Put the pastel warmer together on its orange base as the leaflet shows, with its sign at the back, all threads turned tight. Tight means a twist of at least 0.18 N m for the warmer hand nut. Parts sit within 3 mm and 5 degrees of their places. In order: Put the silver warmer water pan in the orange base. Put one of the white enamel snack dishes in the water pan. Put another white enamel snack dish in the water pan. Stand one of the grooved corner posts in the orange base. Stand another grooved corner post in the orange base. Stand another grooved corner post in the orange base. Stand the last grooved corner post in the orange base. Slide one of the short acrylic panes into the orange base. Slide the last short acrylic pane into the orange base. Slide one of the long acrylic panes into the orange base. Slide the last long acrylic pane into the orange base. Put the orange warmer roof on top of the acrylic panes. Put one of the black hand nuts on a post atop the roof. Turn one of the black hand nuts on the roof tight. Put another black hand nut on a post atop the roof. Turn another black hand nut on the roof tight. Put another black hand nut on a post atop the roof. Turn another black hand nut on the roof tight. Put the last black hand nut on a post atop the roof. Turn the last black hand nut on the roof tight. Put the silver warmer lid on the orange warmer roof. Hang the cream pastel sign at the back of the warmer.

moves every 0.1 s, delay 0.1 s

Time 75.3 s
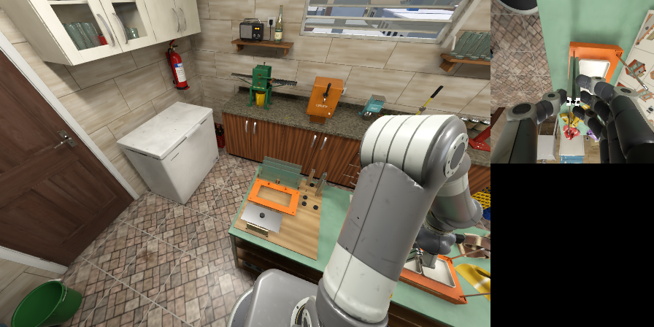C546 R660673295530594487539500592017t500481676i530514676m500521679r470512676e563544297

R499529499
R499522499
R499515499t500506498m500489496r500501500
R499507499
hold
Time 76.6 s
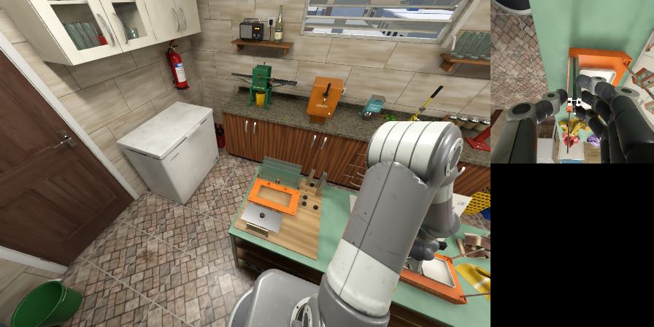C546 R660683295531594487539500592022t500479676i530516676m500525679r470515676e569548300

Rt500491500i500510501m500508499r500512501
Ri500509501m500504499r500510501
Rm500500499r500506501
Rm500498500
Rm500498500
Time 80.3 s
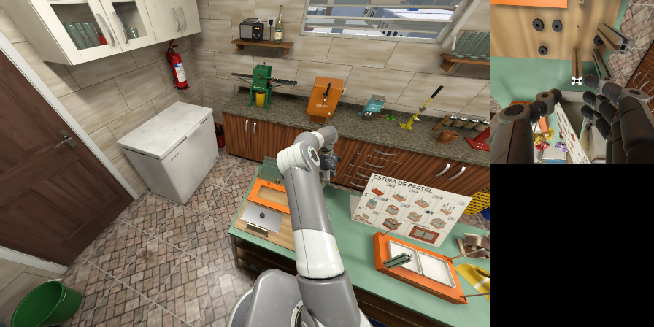C546 R615684398532594487537500593036t500470676i530528678m500529678r470528678e537588332

R500503501
hold
R500499499500499500500
hold
R500501500
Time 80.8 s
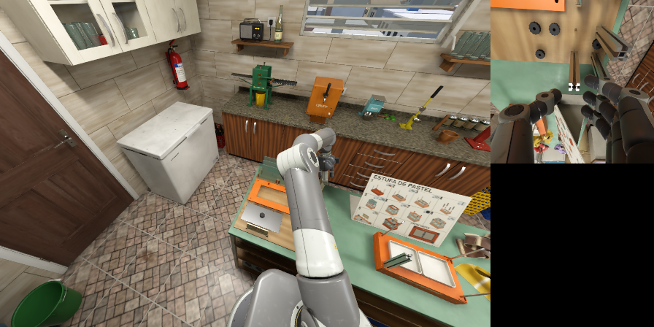C546 R614686399532594488536500593036t500470676i530528678m500529678r470528678e537589333

R501510500
R502519500500501500500
R501520500
R500516500
R500508500
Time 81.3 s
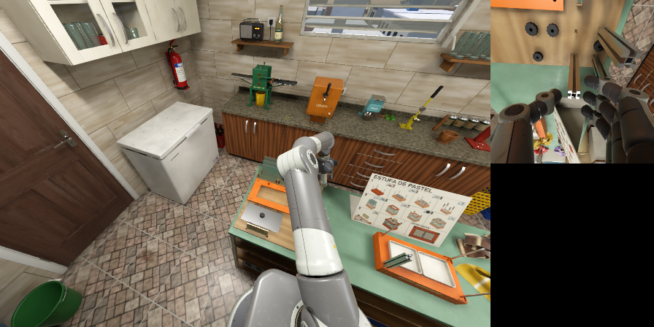C546 R615693399532594487537500593036t500470676i530528678m500529678r470528678e537593334

hold
hold
Rt500505500i500497501m500496500r500496500
Rt500512500i500489501m500488500r500488500
Ri500489500m500488500
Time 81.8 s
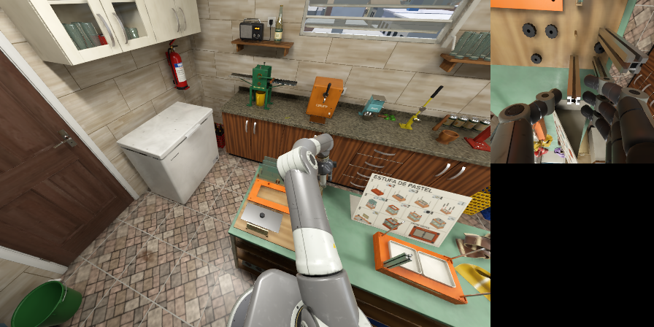C546 R615694399532594487537500593029t500473676i530525678m500525678r470525678e538593334

Rt500504498i500498499m500498499r500498499
Rt500513495i500494498m500494498r500495498
Rt500521490i500491496m500489495r500491496
Rt500524490i500488496m500485495r500488496
Ri500491497m500482494
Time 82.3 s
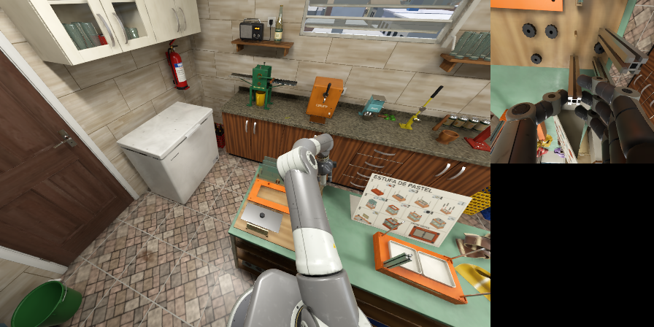C546 R615694399532594487537500593016t500485673i530512675m500524678r470512675e538593334

Rt500517492i500494498m500478493r500494498
Rt500515494i500497500r500498500
R500500500t500513495i500500501m500480494r500500501
R500498500t500510496i500502501m500483495r500502501
R500487500t500508497i500503501m500484496r500503501
R500474499t500506498i500504501m500485496r500504502e498488496
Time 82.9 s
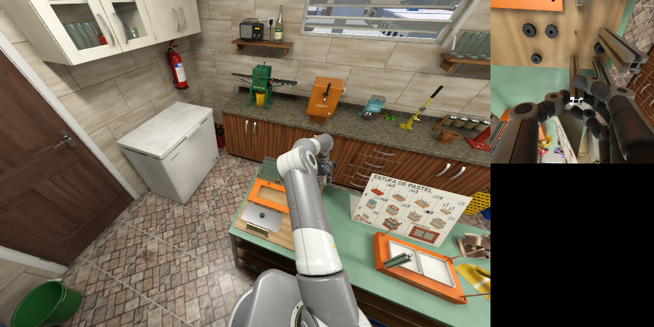C546 R615694399532594487537500593017t500485674i530508674m500525679r470508674e537592334

R503465496t500504498i500504501m500486496e497483494
R507464491t500504498m500487496r500503501
R516468481t500504498i500503501
R523474470i500501501m500485495
R529475463t500506498m500485495
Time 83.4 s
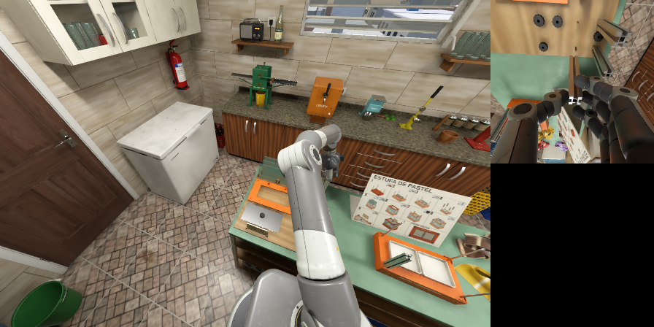C546 R620677393532594488537500593017t500483675i530512676m500524679r470512676e537579328

R530474461t500507498i500499500m500485495r500499500
R530475462500500500500e508475486
R530475462e508477486
R530475462
R530474462m500487496r500501500
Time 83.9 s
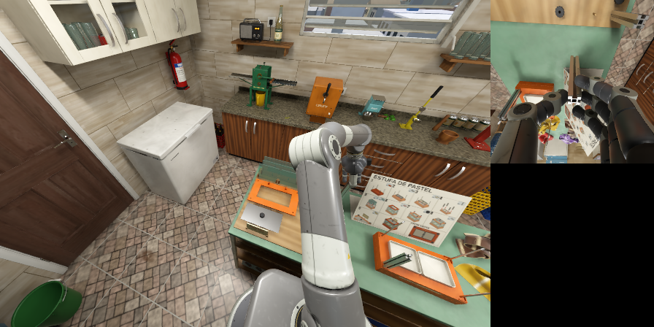C546 R636663372532594488537499593017t500482675i530512676m500523679r470512676e542565320

R530475461t500506498i500501501m500488497r500501501
R530475461
R530475462500500499500t500505498m500488496r500501501
R530474463t500505499m500489496r500501500e513484484
R530474462t500504499i500501500m500490496e514486485
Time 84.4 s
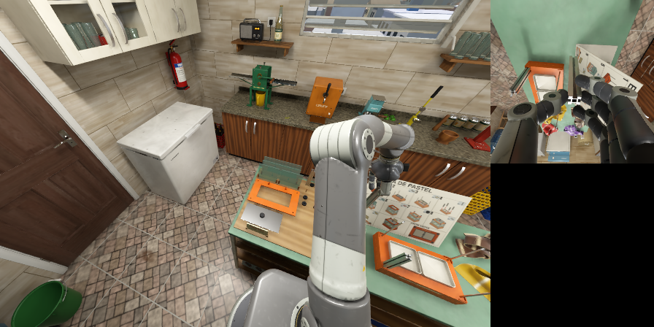C546 R653650351532594489537499593017t500482676i530513677m500523679r470513677e550554311

R530475462t500503499r500501500e515487484
R530476463m500491497r500502501e516488484
R529478464i500501500e516489485
R528485464m500490496e517492488
R529494462m500490497e519495489
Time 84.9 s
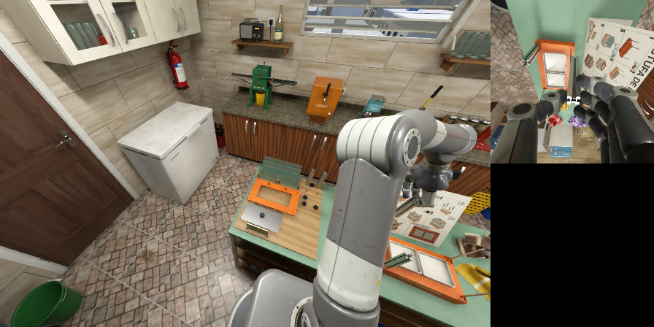C546 R669637331532594489537499593018t500481676i530514677m500522679r470515677e559547302

R532499460501500500500e521497490
R534499458t500506498m500490497r500499500
R534499457
R533499457500500499500
R533499458
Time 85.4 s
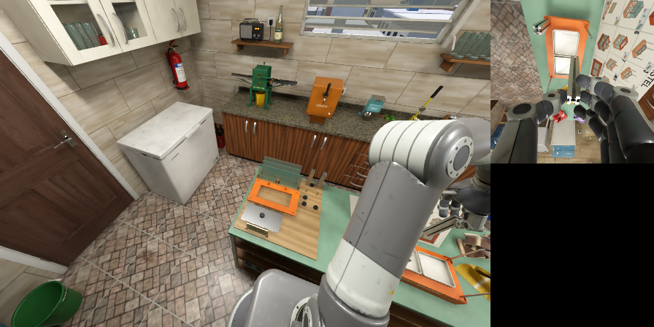C546 R687636308532594489537498593018t500480676i530515677m500521679r470514677e573546296

R534499458
R534499457501500499500
R534499457e528506487
R533499457e529509488
R533500458
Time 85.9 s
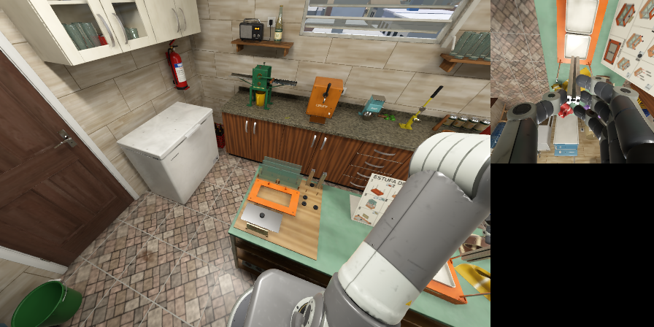C546 R706636285532594490537497593018t500480676i530515677m500521679r470514677e589550289

R530500461
R526500465
R519501476
R512504485
R505503494
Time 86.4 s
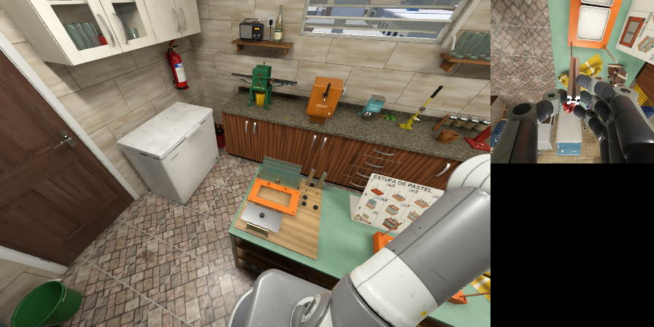C546 R720637267532594490537497593018t500480676i530515677m500521679r470514677e601554283

hold
R499499500
hold
hold
R500500503499501501500
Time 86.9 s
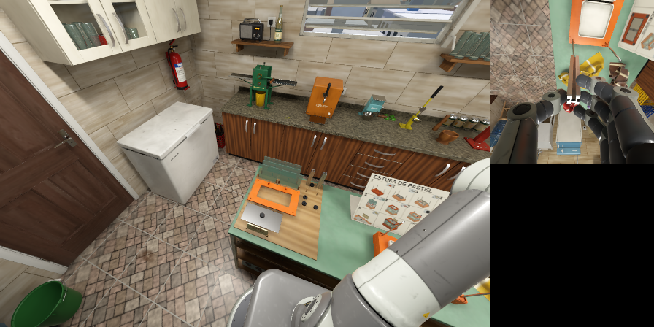C546 R721638266533594490537497593018t500480676i530515677m500521679r470514677e602554282

R500499505497503502500
R500499504497502502500
hold
hold
hold
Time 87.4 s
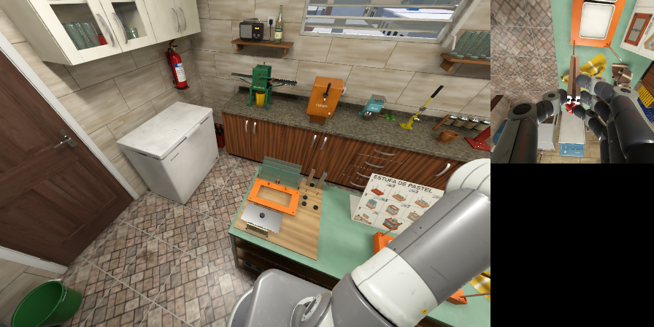C546 R721638267530594486539501592018t500480676i530515677m500521679r470514677e603556284

R500500501
R500502501
R500503499500500501500
R500504499
R501505500
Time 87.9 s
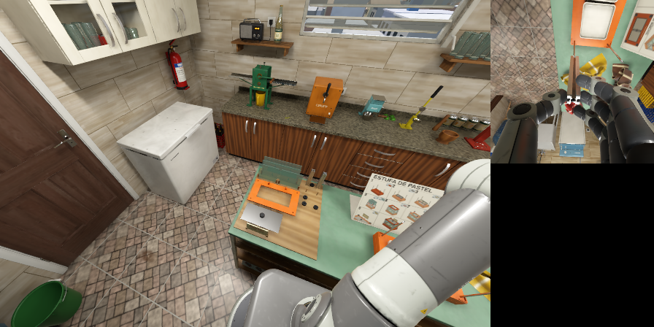C546 R721639267530594486539501592018t500480676i530515677m500521679r470514677e604557284

R500506500
R499505500
R499504500
hold
hold
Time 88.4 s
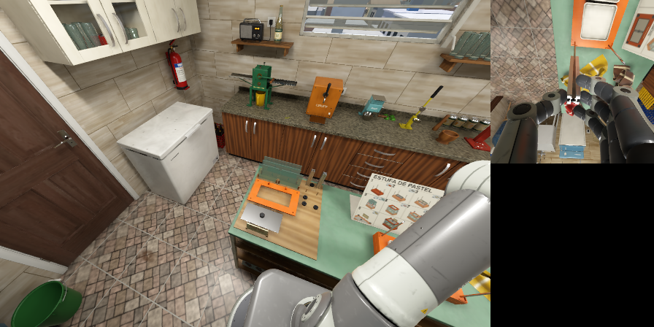C546 R721642267530595486539501592018t500480676i530515677m500521679r470514677e604558285

hold
hold
R500510500
R500523500
R500532500e506510507
